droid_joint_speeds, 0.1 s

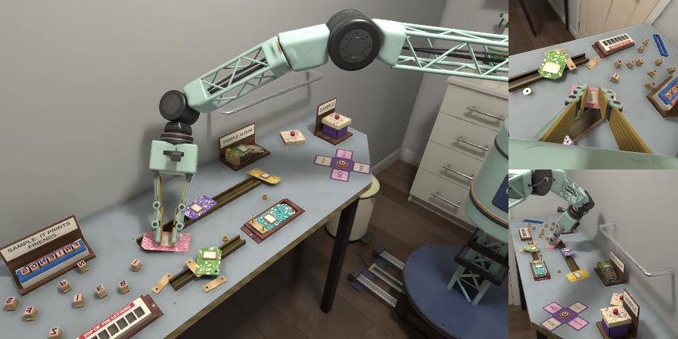R joints 44 79 41 45 64 -117, 971 -615 44, 50 41 -76, 74 -66 13, 27. Torso joints 158. Camera 1249 4 726, -56 -58 -59, -72 69 1

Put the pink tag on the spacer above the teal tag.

[0.00, -0.04, 0.00, -0.02, 0.03, 0.04, 0.86, 0.000]
